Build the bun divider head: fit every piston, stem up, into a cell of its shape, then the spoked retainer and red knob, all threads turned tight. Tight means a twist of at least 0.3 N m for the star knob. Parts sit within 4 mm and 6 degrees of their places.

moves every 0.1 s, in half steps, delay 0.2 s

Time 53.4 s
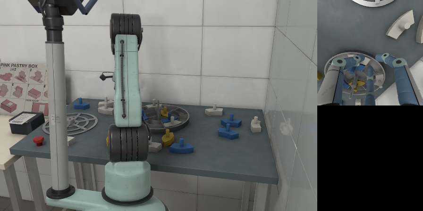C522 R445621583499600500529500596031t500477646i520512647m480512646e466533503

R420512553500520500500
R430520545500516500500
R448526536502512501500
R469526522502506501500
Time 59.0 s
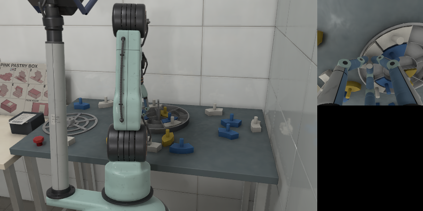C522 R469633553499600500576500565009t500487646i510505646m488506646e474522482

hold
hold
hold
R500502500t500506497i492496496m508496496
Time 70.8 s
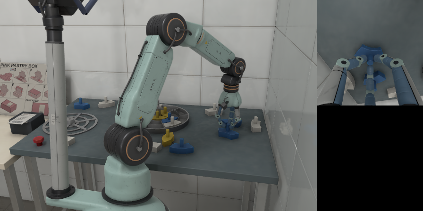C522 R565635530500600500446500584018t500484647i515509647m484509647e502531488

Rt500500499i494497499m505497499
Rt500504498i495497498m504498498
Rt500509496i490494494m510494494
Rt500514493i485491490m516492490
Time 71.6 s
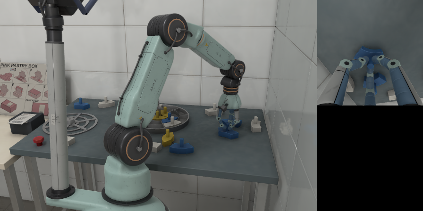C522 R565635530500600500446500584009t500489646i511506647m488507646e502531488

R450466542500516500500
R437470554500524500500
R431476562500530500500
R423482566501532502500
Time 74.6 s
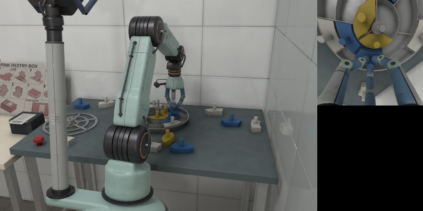C522 R510631577499600500515501599009t500489647i511506647m488507646e486534502

R500514500
hold
R500502500
hold
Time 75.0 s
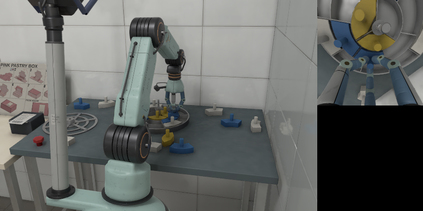C522 R510634577499600499515501599009t500489647i511506647m488507646e486535503

hold
R500500500t500510495i487492493m512492493
Rt500503499i496497498m504497498
Rt500499500i501500500m499501500
R500496500t500497500i503502500m497502500
R502486499t500495499i504502499m496502499
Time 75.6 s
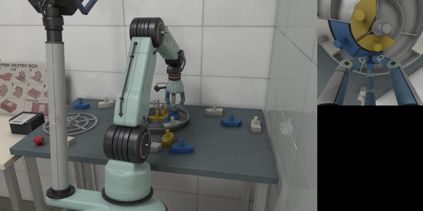C522 R510634577499600500515501599011t500488647i512507647m487507647e486535503

R506470498t500488499i509505499m491505499
R524452491500492500500t500491500i507504500m494503500
R547444484500482500500
R570452477500472500500i501501500
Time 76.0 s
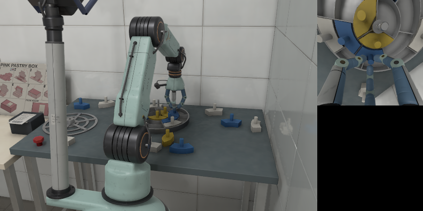C522 R512628576499600500513500599029t500477646i519511646m480511646e486533501

R584470473500466500500
R590488472500464500500
R594496471500462500500
R594500471499462498500
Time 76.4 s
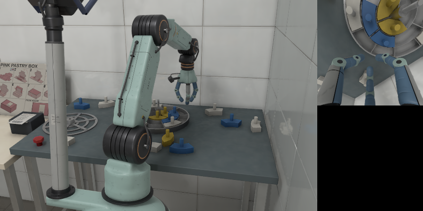C522 R529621571499600500489500599031t500476647i520512646m479511646e491533498

R594502471499462498500
R593504469499462498500
R589504470499462498500
R592504471500462500500
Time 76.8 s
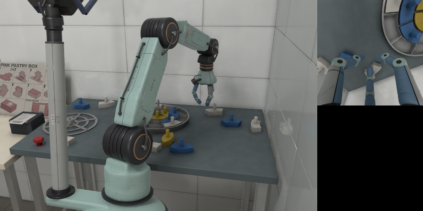C522 R550621564499600500462500592031t500476647i520512646m479511646e499536499

R590510472502464499500
R581518472501470498500
R567524478499478498500
R542526488499488498500
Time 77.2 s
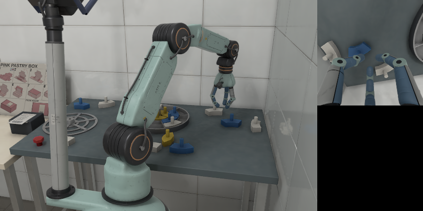C522 R569623558499600500439499579031t500476647i520512646m479511646e508541500

R521524494
R503514497
R500508500
hold
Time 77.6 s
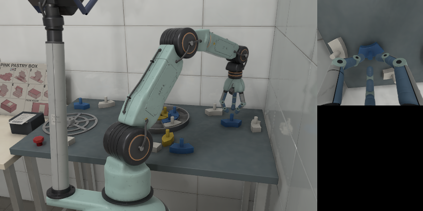C522 R575628556500600500435500576031t500476647i520512646m479511646e512543501

hold
hold
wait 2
R499514498t500505500i496498500m504498500
R499528498
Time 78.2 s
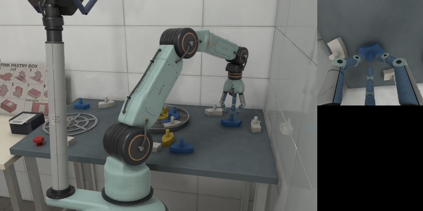C522 R575628556500600500435500576031t500476647i520512646m479511646e512543501

R500532500t500505500i496498500m504498500
R501528502t500505500i496497500m504498500
R500518500t500505500i496497500m504498500
Rt500505500i496497500m504498500
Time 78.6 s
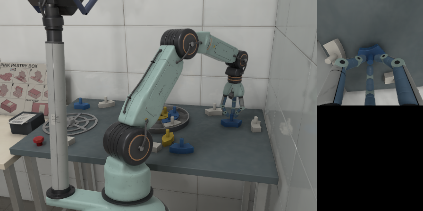C522 R575634556500600500435500576022t500482647i516510646m483509647e513545502

Rt500505500i496498500m505498500
Rt500501500i496498500m505498500
Rt500501499i498499499m501499499
Rt500506497i493495496m507496496
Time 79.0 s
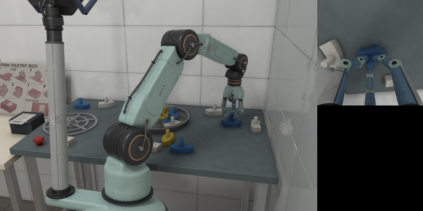C522 R575635556500600500435500576012t500487647i513508647m487508647e513545502

R500498500t500512494i487492492m512493492
R498488501t500514493i483490490m516491490
R495474504
R482454509i484491490
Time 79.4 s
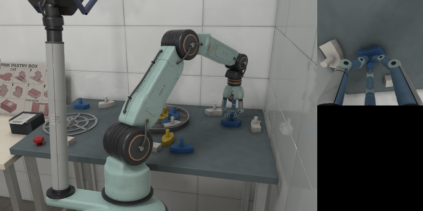C522 R575635556500600500435500576010t500488646i512507646m488507646e513545502

R465440516500502500500
R441440528500506500500
R423454537500508500500
R414470540500506500500
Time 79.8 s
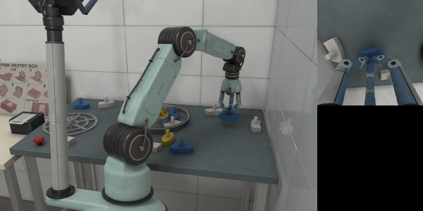C522 R569625559500600500436500577009t500488646i511507646m488507646e507540500

R410482541498506501500
R408486543499508502500
R407488544501508502500
R407490544501508502500
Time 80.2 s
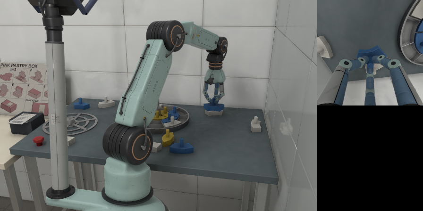C522 R550619567500600500440501580009t500488646i511507646m488507646e498536501

R407490544500508500500
R407488544500508500500
R407488544501508502500
R408492543501508502500
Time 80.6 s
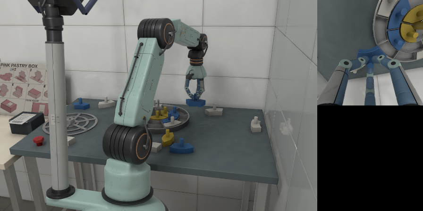C522 R530616577501600500445501584009t500488646i511507646m488507646e491535502

R410498543501508502500
R410510543501508502500
R416522539500506500500
R438538529500504500500
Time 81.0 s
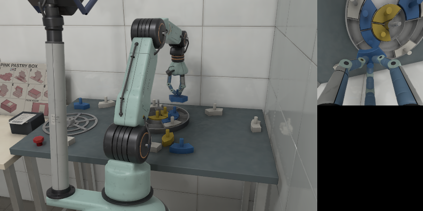C522 R510615586500600500451500587009t500488646i511507646m488507646e485536506

R461548518
R484542509
R494528502
R498516499
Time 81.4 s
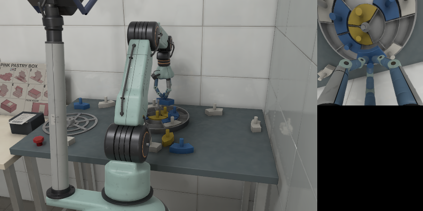C522 R498624592500600499453501588009t500488646i511507646m488507646e482539510

R500508500
R500504500
R500502500
R500500500
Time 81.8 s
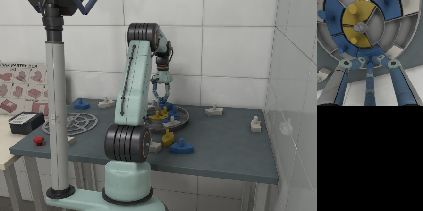C522 R497627592500600499453501588009t500488646i511507646m488507646e482540511

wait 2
R500504500499498502500
R500508500
R500512500
R500514500
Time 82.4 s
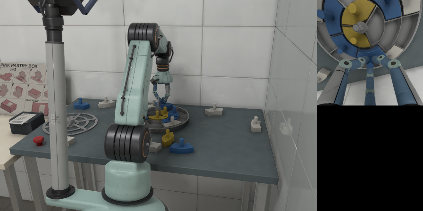C522 R497628592499600499452501588009t500488646i511507646m488507646e483540512

R500518500
R499520498498500501500
R499518498
R500514500
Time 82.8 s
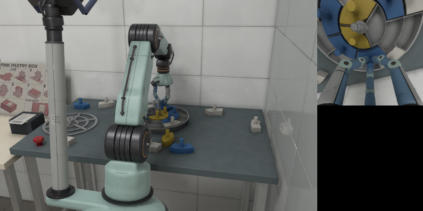C522 R497632592499600499452501588009t500488646i511507646m488507646e483541513

hold
R500502500i485490490
hold
hold
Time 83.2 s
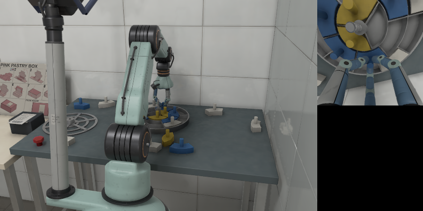C522 R497634592498600498452501588009t500488646i511507646m488507646e483542513

Rt500509496i488492493m512493494
R500502500t500503499i496497498m504498498
Rt500499500i501501500m499501500
R500498500t500497500i503502500m497502500
R502486501t500495500i504502500m496502500
R506470500500498500500t500490500i508505500m492505500
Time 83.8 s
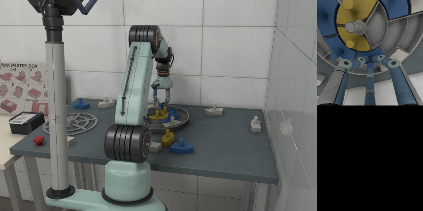C522 R497634592499600498452501588014t500486647i513507647m487508646e483542513

R529452498500490500500t500492500i506504500m494503500
R553442497500482500500
R580452497502474499500
R598472494502466499500
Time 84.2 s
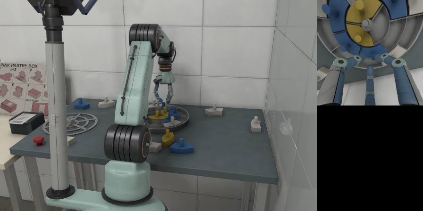C522 R503625591499600498446501584030t500477647i520512647m480511646e485540511

R607490494500462500500
R611498495500460500500
R609502495502462499500
R608502493502462499500
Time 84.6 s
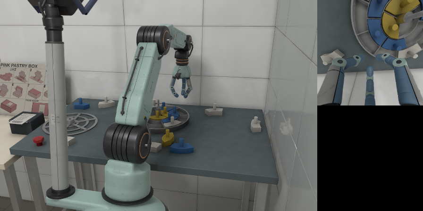C522 R526621590499600499425500566030t500477647i520512647m480511646e494544513

R608506493501462498500
R607510494501462498500
R594518495501468498500
R574524495502478499500
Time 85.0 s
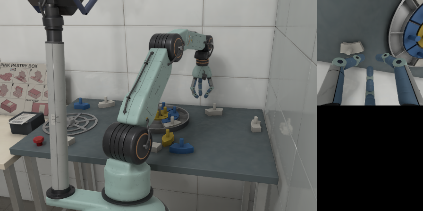C522 R549622589499600500410499543030t500477647i520512647m480511646e505552516

R547526497
R523524500499496498500
R506516500
R501508502
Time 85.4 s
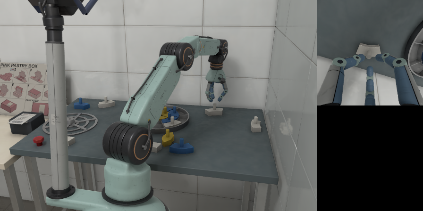C522 R560627589499600500406499533030t500477647i520512647m480511646e512559518

hold
hold
hold
R500514500t500505500i496497500m504498500
R500530500
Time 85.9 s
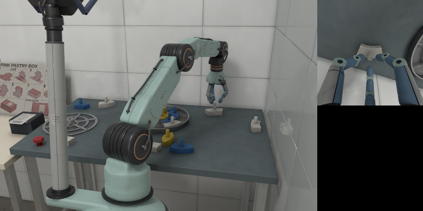C522 R561628589500600500406500533030t500477647i520512647m480511646e512559518

R500534500t500505500i496497500
R500530500t500505500i495498500m504498500
R500518500t500505500i495498500m504498500
R500506500t500505500i495498500m504498500
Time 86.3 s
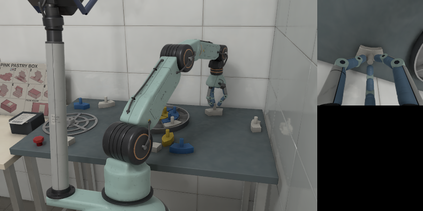C522 R561634589500600500406500533021t500482647i516509647m483509646e512560518

Rt500505500i495497500m504498500
Rt500501500i499499500m504498501
Rt500502499i498498499m501499500
Rt500507497i491494495m507496496
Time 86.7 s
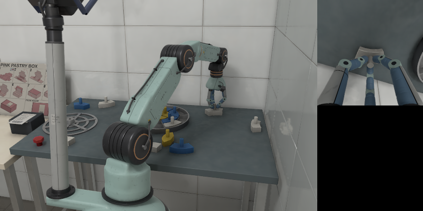C522 R561635589500600500406500533012t500487647i512508648m487507647e512561518

R500498500t500511495i486492492m511494493
R494488500502502499500m511494493
R487476500502506499500i488493493
R476472497500516500500
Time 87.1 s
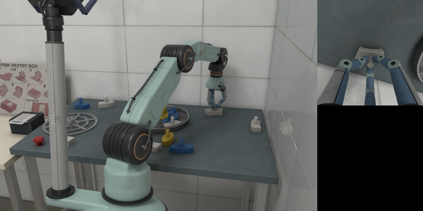C522 R560635589500600500406500533010t500488647i511507647m488507646e511560518

R468472497500528500500t500510494i487492492m511494493
R463476496500534500500t500511494i486491491m513493492
R463480496500538500500t500512493i484490490m514492491
R462486497498538501500m515491491
